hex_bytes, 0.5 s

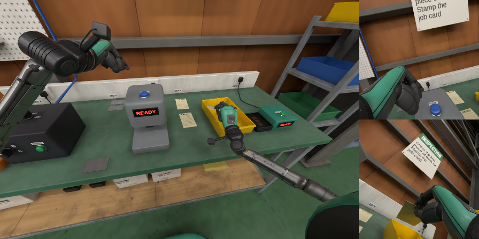R 197 373 514, -9 37 93, -3 -93 37, 0, tips 15 41 124, 24 53 125, 6 53 125, -10 43 56, -22 42 51. L -189 151 454, 35 74 57, 28 50 -82, 0, tips 21 -44 80, 17 -47 124, 6 -44 74, -10 -40 67, -22 -39 60. Camera 532, 1 65 76, 100 -1 0

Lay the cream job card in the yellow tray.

4478CABF09CA73A846FFF800800800800800800800800800800800800800800800800800800800800800FFF800800800800800800800800800800800800800800800
